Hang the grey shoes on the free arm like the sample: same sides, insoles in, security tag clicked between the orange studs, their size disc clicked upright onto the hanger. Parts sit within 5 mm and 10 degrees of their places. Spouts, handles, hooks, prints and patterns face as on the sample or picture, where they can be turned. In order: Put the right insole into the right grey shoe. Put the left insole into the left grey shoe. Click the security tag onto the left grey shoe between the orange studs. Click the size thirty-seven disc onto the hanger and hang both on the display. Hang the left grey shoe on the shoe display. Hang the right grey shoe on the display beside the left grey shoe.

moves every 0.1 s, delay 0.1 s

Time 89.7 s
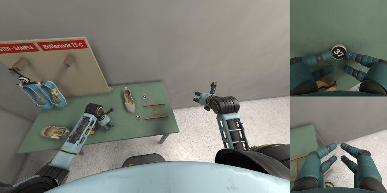C554 R586621338512571570598500482008t519488631i519512631m481513631r481488631e589611230 L433673312500600500575500434023t519520607i519481607m481482607r481518607e417614237

L499484499500499500500t500498500m500502500r500497500
L496479498500494500500t500497499i500504498m500503499r500497499
L493479497500488500500t500496499i500505498m500503499r500496499
L489483495500482500500t500495498i500507497m500504499r500496499
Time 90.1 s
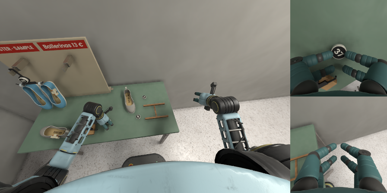C554 R586621338512571570598500482008t519488631i519512631m481513631r481488631e589611230 L432668312500600500577500436022t519519608i519481608m481484606r481516606e417614237

L486489494500478500500i500508496m500504499e499500493
L484493494500476500500t500494497i500509495m500504499r500497499
L484495494500476500500t500493497i500510494m500503499r500497499
L484495495500476500500i500511494m500503499r500497499
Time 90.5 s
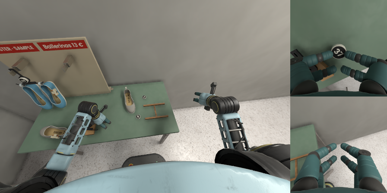C554 R586621338512571570598500482008t519488631i519512631m481513631r481488631e589611230 L428665311500600500590500456022t519519608i519481609m481489605r481512605e417614235

L484495495500475500500t500492496i500512493m500503498r500497498
L484494495500475500500
L484495495500475500500t500492495i500514491m500502498r500497498
L484495495500475500500
